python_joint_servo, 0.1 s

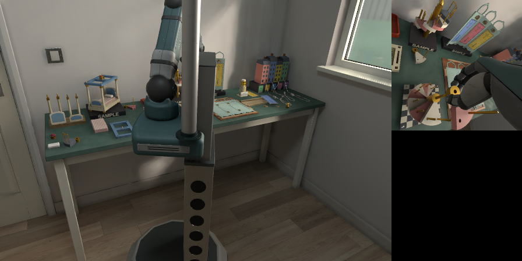R joints 104 25 108 15 -4, -62 -547 1021, -2 8 -100, -19 -98 -8, 18, tips 15 30 125, 21 64 125, 4 63 125. Torso joints 672. Base. Camera -116 994 1479, 4 -89 -45, -100 -5 3
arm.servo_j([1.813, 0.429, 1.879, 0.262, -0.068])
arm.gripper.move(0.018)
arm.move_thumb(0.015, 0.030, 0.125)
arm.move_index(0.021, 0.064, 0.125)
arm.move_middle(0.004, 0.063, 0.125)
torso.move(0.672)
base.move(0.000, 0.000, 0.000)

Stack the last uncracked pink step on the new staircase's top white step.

arm.servo_j([1.815, 0.434, 1.884, 0.252, -0.069])
arm.gripper.move(0.003)
arm.move_thumb(0.015, 0.047, 0.119)
arm.move_index(0.020, 0.057, 0.123)
arm.move_middle(0.005, 0.052, 0.120)
